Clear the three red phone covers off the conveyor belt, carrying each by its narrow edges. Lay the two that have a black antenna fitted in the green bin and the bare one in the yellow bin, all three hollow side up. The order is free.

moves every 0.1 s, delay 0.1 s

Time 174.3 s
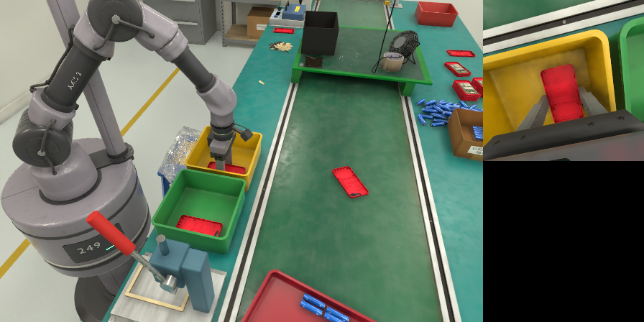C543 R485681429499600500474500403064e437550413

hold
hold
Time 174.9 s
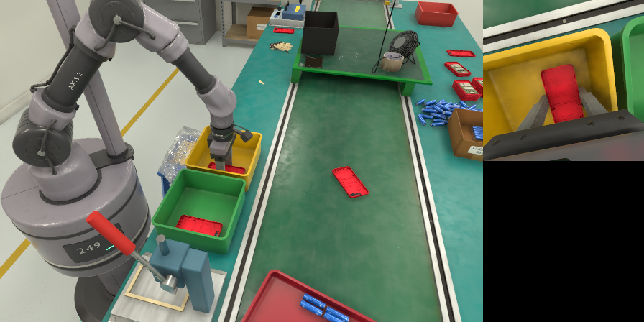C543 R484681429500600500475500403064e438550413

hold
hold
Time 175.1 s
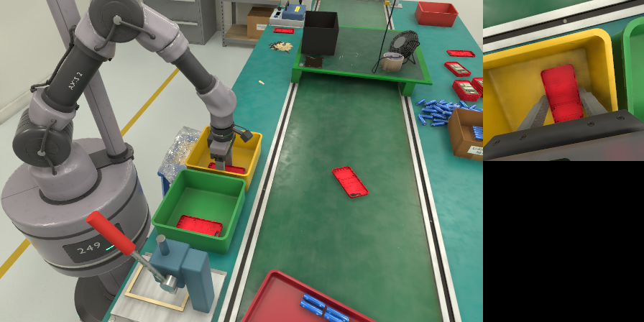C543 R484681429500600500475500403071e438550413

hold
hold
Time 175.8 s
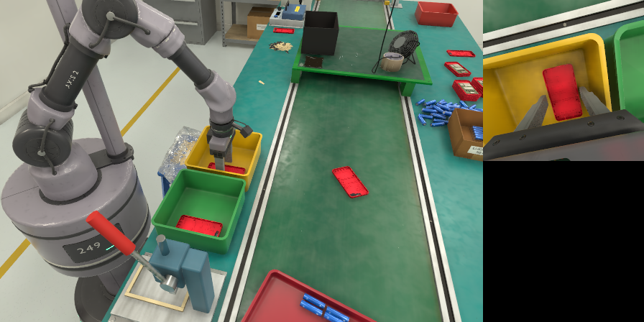C543 R485671429500600500475500403069e433546412

R511456501499499498500
R523460502498498496460
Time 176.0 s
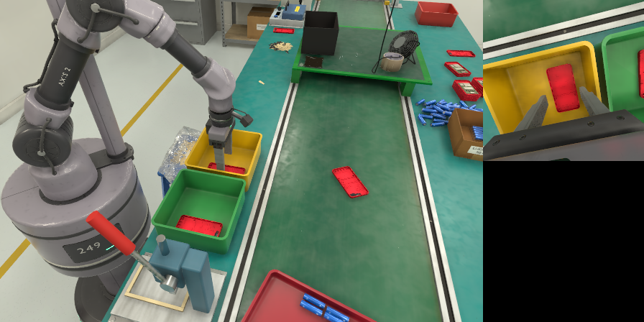C543 R486663429502600500476500403069e428543410

R538473503498496493460
R550487504498494490460
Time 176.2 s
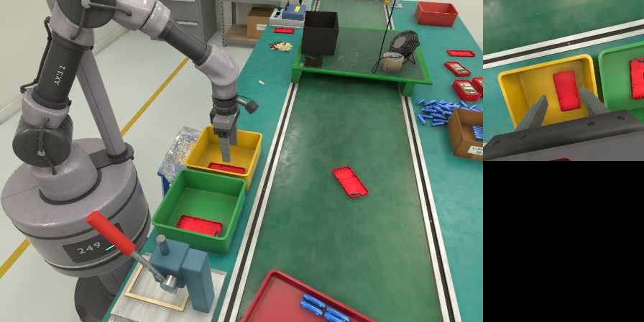C543 R494656430507600499479500402061e428542410

R556495505498494488460
R558498505498493486475
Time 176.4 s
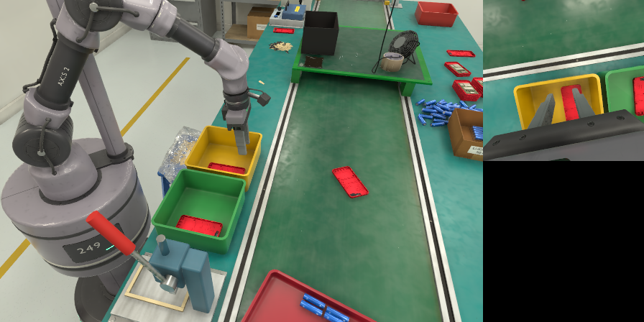C543 R506655431515599498483500401029e432546411

R558500505498492485500
R558502505498492484500
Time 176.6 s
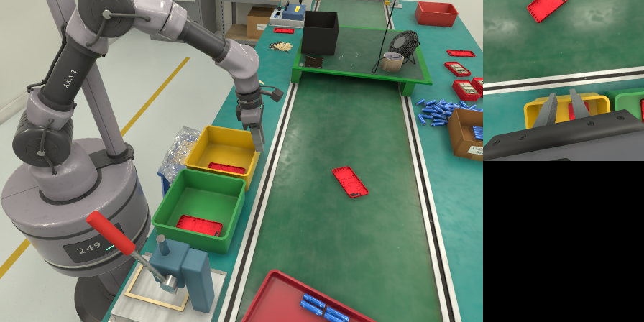C543 R519655432525597497489500401029e436549413

R558503505499492483500
R558504506500492483500
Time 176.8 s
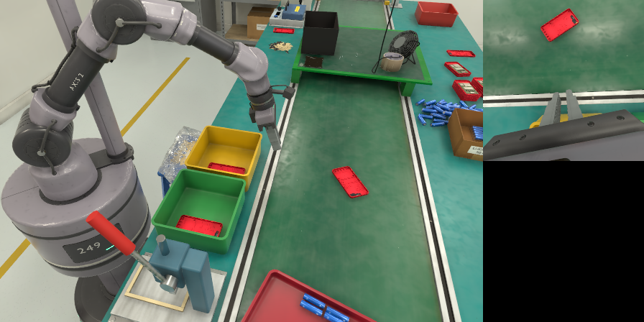C543 R532656433536593498495500400014e441553413

R557505506500492483500
R557506505501492482500
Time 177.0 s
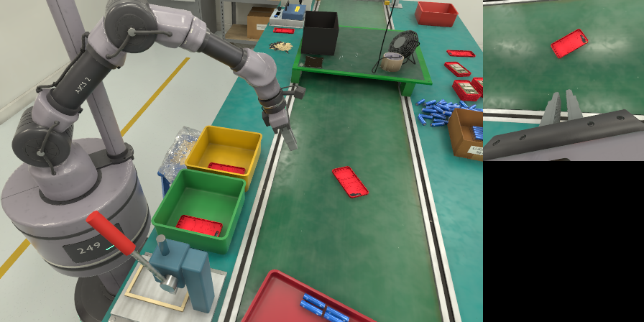C543 R547657434549587501502500400014e446559414

R557507504501492483500
R557508504501493484500
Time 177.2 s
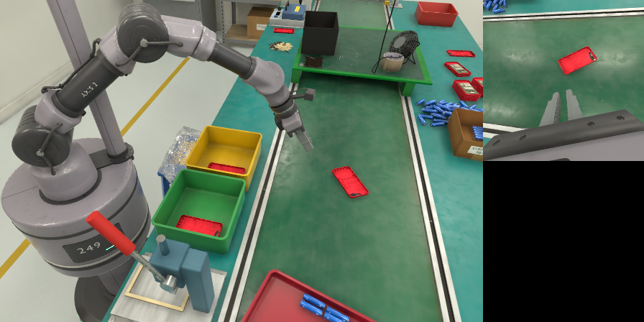C543 R560659435558582504508500400014e451565414

R556510505502493484500
R554511504502493485500
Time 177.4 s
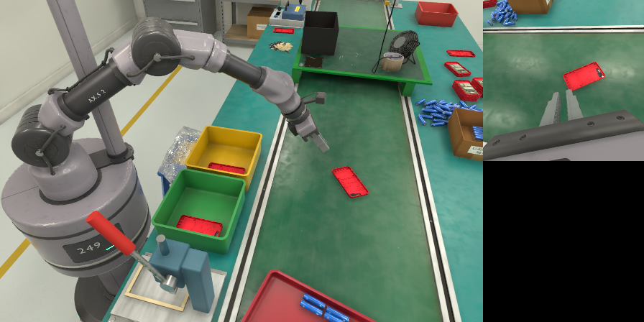C543 R572661436565575508513500401014e456573414

R551512504502494487500
R544512504502495489500
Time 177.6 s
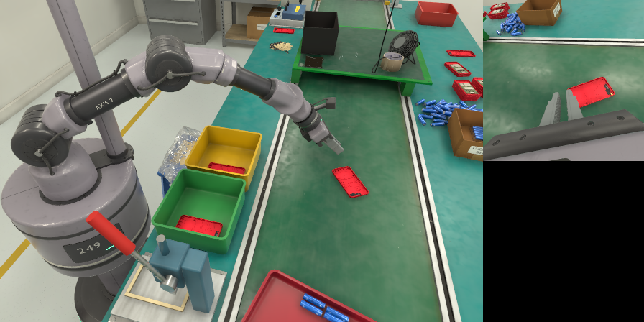C543 R580664437569571511516500401014e461584413

R532509502502496491500
R520506501501498494500
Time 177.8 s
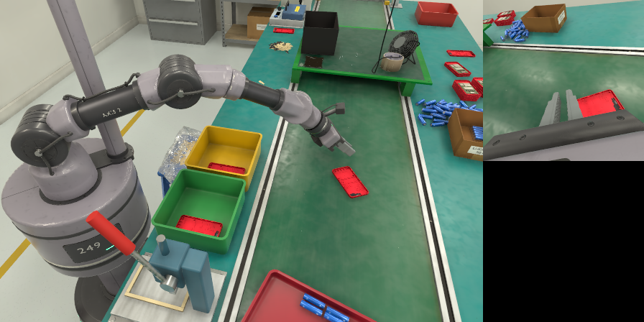C543 R587666437573567514519500402014e464593412

R510503501501499496500
hold
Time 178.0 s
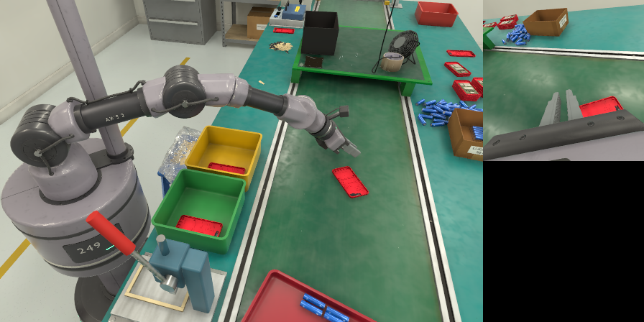C543 R590666438574565515520500402014e465596412

hold
hold
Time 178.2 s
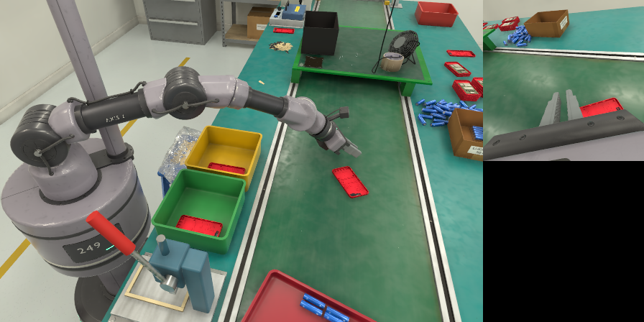C543 R590666438575565515520500402014e465596412

R504507501
R507514502500500499500
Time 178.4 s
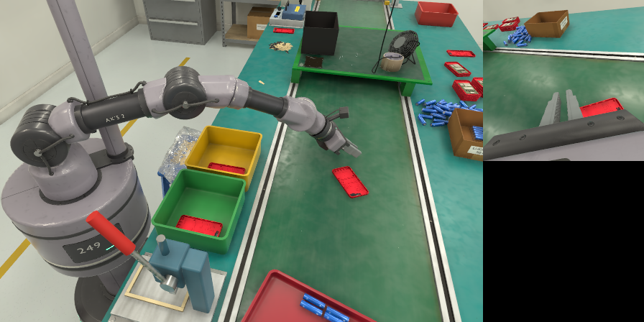C543 R591668438575565515520500402014e465598412

R507524503500500498500
R506530502
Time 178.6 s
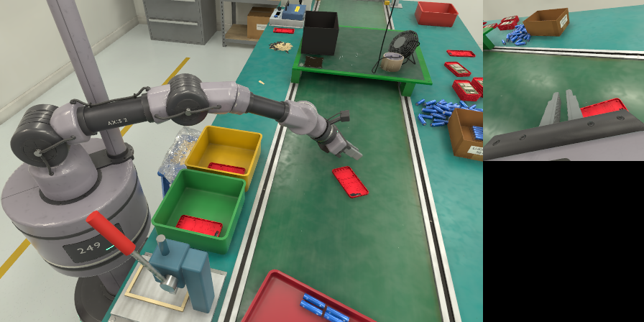C543 R592672438575564515520500402014e466604413

R504525501
R501516500
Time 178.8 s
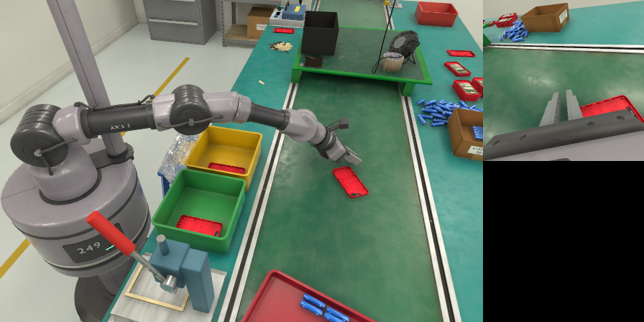C543 R593679439576564515520500402014e467611413

R496507500
R492503498
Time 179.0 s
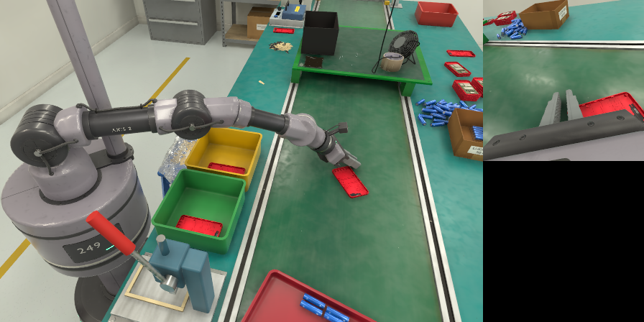C543 R592680439576563515520500402014e467611413

R485501497499500503500
R478500497499500507500
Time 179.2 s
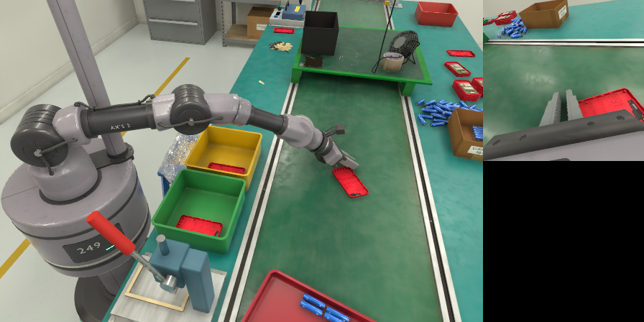C543 R588680438574565515520500402014e466605413

R471501497498500510500
R467502496497500512500
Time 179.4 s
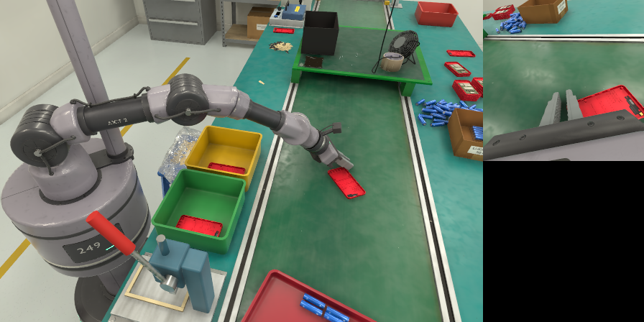C543 R583680437571569514520500402014e465597413

R466503496497500513500
R466503496498500513500
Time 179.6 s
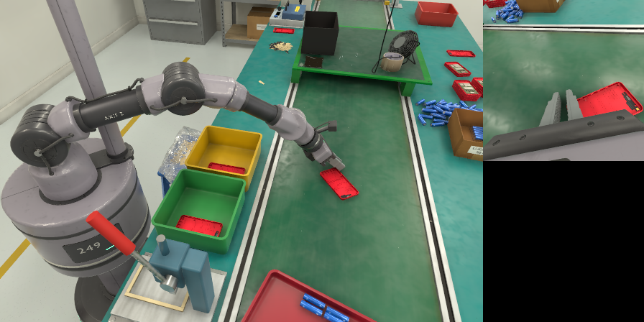C543 R576680436564576513520500402014e463591413

R466503495498500513500
R465504494497501514500
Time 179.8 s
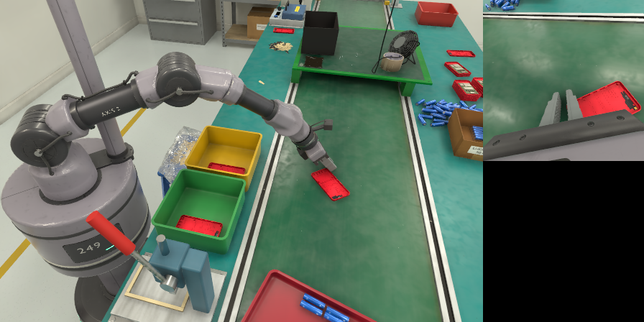C543 R566680435556582511520500402014e462585412

R465505493497501515500
R467503491498500514500
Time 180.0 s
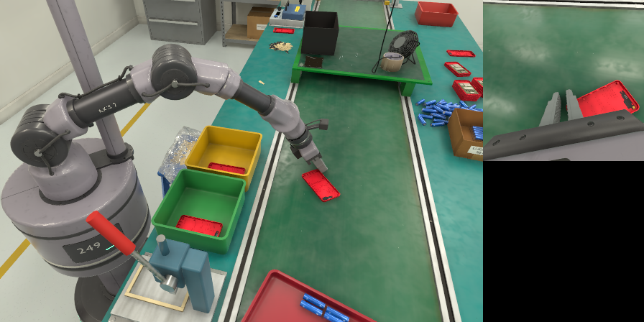C543 R561681434550586510520499402014e460581412

R467504488498500514500
R470504488497500513500
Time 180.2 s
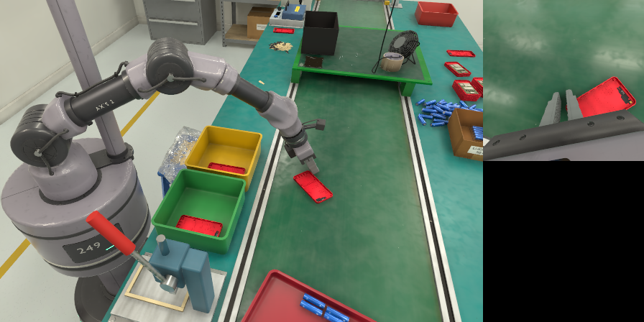C543 R552681431540591508520500402014e459578411

R478502490498500510500
R487500493499500507500
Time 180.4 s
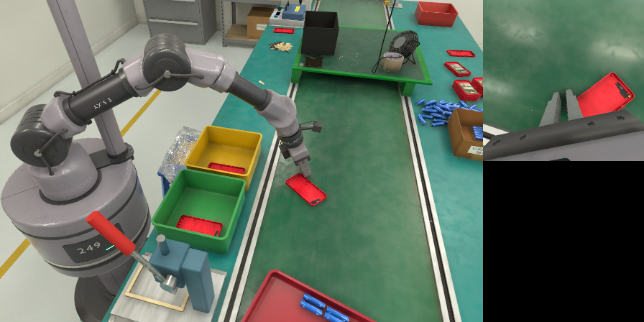C543 R549681429535593507520500402014e458576411

R494495495
R499489497500502502540
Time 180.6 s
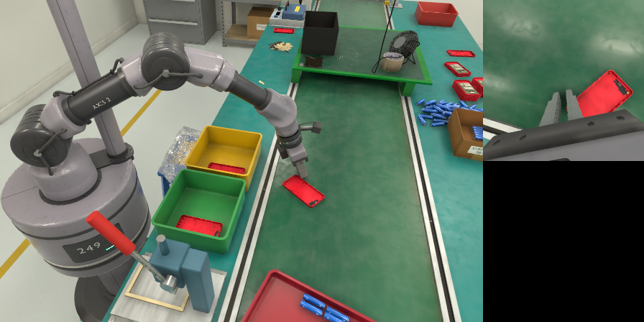C543 R547680428532594507520500402014e458575410

R501485496499507503540
R502485494499512504540
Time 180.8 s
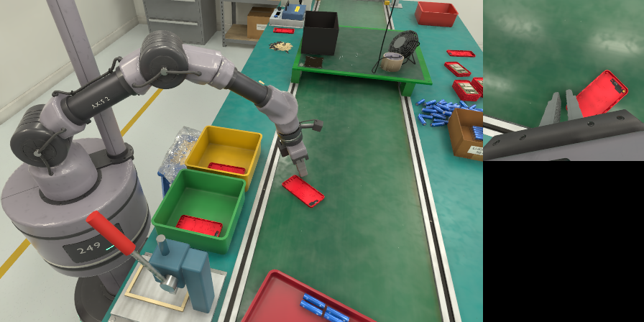C543 R547676427530595504513500401014e457574410

R502487492499514505540
R501489490500516505540
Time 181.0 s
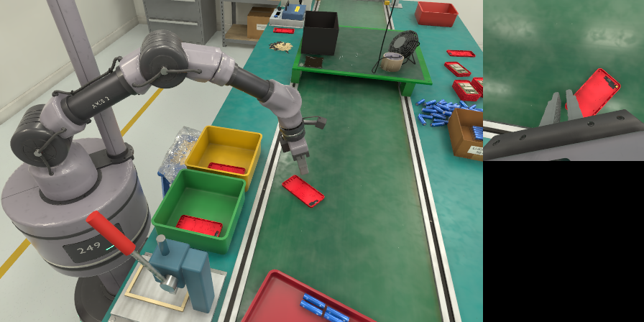C543 R547673425527596501501500400046e458575410

R501492490500517505540
R501493489500516506529
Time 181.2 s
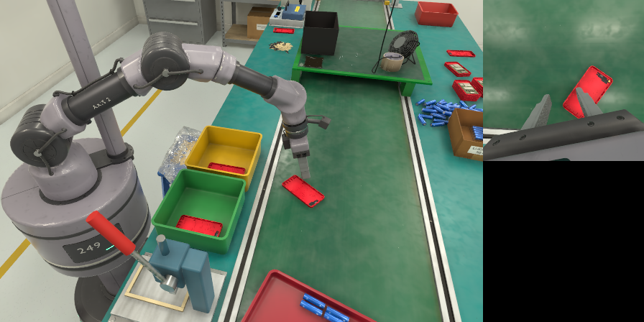C543 R548672423523597498488500401083e458576410

R501494488501516506500
R500496487501516505500
